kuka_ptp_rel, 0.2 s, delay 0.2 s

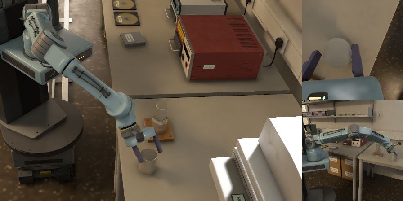R joints 38 72 52 63 -98 36 -139, 828 -217 74, 67 -17 -72, -24 -97 0, 72. Torso joints 419. Base. Camera 1343 -964 1130, -42 63 -66, 78 62 8

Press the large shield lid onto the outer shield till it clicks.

PTP_REL {A1 -0.04, A2 -0.04, A3 -0.07, A4 0.06, A5 -0.03, A6 -0.04, A7 0.14}
GRIP(33.0)
